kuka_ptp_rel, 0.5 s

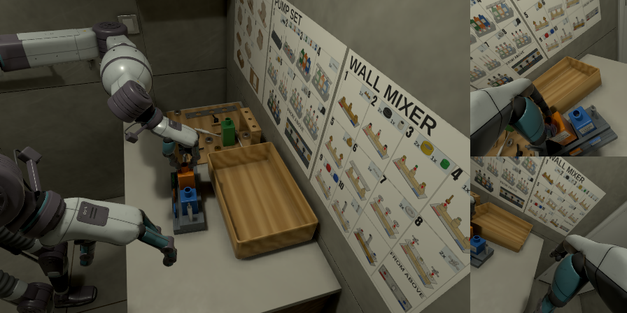R joints 62 61 -17 125 61 -99 38, 613 -354 1210, 1 0 -100, 100 0 1, 119, tips 21 -14 152, 30 130 154, 6 130 154. L joints 101 34 -86 113 48 -87 82, 699 14 1068, 0 0 -100, -100 -7 0, 8, tips 22 -38 153, 24 -75 154, 9 -56 78. Torso joints 513. Camera 765 -637 1711, 10 72 -69, 99 -11 2

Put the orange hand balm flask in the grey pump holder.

R: PTP_REL {A1 0.07, A2 -0.05, A3 -0.07, A4 0.00, A5 -0.03, A6 -0.05, A7 0.02}
L: PTP_REL {A1 -0.54, A2 0.26, A3 -0.14, A4 0.20, A5 -0.92, A6 0.81, A7 -0.13}
L: GRIP(0.0)
